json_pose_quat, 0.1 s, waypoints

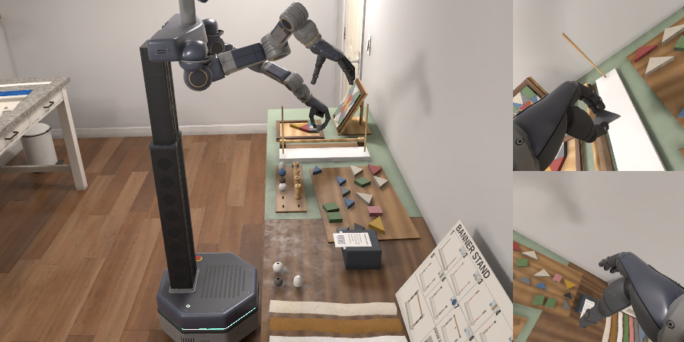R 545 -404 537, 3 0 -100, 100 -9 3, 96, tips 15 -12 123, 21 106 124, 4 106 125, -13 107 122, -28 104 102. L 560 140 162, 0 -1 -100, -99 -11 0, 23, tips 15 -27 124, 24 -65 125, 6 -65 125, -10 -43 56, -22 -42 51. Base. Camera 357 -1948 1009, -4 89 -46, 100 2 -4
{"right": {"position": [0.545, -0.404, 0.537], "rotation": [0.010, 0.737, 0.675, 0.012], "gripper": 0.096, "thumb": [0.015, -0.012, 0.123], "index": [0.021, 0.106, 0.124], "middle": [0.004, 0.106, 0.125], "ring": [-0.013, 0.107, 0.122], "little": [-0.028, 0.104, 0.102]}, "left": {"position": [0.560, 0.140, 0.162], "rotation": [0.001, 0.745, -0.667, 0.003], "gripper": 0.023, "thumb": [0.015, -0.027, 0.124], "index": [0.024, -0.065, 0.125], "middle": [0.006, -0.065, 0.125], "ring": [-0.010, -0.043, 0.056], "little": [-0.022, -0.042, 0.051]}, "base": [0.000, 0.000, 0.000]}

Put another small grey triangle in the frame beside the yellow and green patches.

{"right": {"rotation": [0.012, 0.734, 0.679, 0.009]}, "left": {"position": [0.560, 0.198, 0.175], "rotation": [0.000, 0.747, -0.665, -0.001], "gripper": 0.009, "thumb": [0.016, -0.038, 0.122], "index": [0.023, -0.060, 0.124], "middle": [0.006, -0.060, 0.123], "little": [-0.021, -0.041, 0.052]}, "base": [0.000, 0.000, 0.001]}
